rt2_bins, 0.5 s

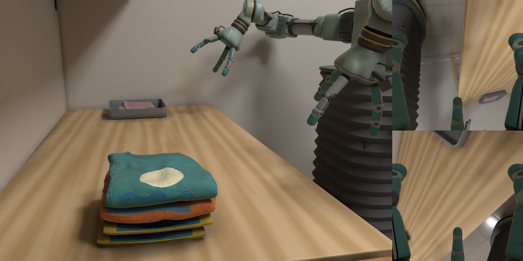R 509 -353 202, 62 0 -79, -79 0 -62, 142, tips 0 -82 147, 71 41 147, -71 41 147. L 389 281 136, 21 -33 -92, 87 50 1, 142, tips 0 82 147, 71 -41 147, -71 -41 147. Base. Camera 809 964 289, -18 -95 -24, -98 18 0

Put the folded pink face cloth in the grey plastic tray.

0 129 128 127 128 128 128 1 128 128 128 128 128 128 128 128 128 129 128 128 128 128 128 0 128 128 128 128 128 128 128 128 128 87 128 128
